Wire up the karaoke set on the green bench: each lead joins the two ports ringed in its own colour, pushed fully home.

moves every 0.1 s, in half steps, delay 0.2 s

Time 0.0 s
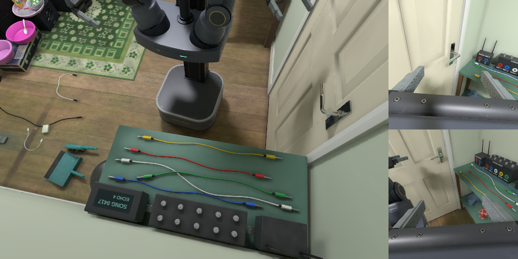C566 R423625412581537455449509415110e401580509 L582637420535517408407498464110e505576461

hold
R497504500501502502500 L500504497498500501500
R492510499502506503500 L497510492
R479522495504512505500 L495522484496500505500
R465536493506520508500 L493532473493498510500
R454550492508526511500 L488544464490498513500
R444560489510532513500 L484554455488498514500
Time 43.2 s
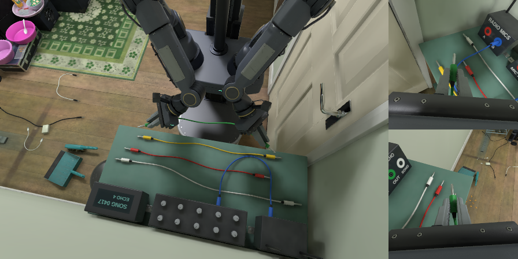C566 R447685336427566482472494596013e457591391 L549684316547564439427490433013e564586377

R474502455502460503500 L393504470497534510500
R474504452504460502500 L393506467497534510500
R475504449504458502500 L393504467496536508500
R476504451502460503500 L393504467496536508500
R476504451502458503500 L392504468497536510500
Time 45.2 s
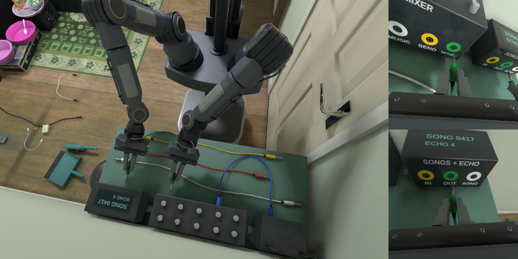C566 R428701297474565428403483519013e433601388 L471700289464560428408466518013e542608352

hold
hold
R504498502 L503498500
L504498499
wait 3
R501498494 L502498499
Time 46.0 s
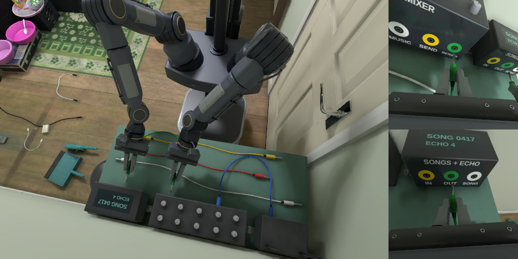C566 R428701297474565428403483519013e433601388 L472700289464560428408466518013e542608352

R500496487498498501500 L500500493501500502500
R498496477 L498500481503500500500
R495496469 L495500474
R493496460 L492498466
R493498460 L493498463e484512495
R495498459e521514472 L495498459e482514496
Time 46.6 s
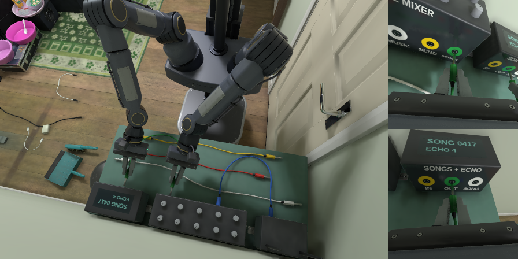C566 R428700292475564428403483518013e435603384 L471701284464561429408466518013e541610351

R494498462e523514473 L493498460e484514495
R494498465e519512478 L493496460e488516494
R495498466e510512483 L493496460e491516492
Re503508490 L495498469e495512494
R496496478 Le498508494
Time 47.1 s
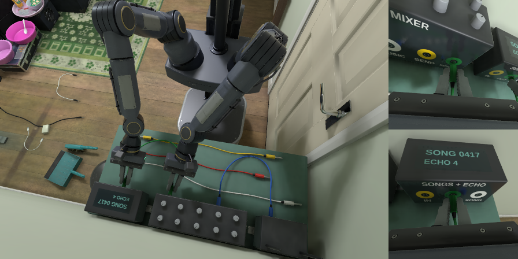C566 R426701285475565429403483519013e440605380 L469701277464562430408466518013e537612351

hold
hold
hold
R498498491497500500500 L500498493498500501500
R501498502500500500500 L502498503500500500500
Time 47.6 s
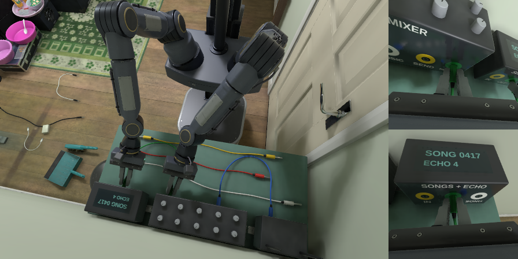C566 R426701285475566429403483519013e441605379 L469701277464562430408466518013e537612351

hold
R501498502500500500514 L501498502500500500514
R502498499
hold
hold
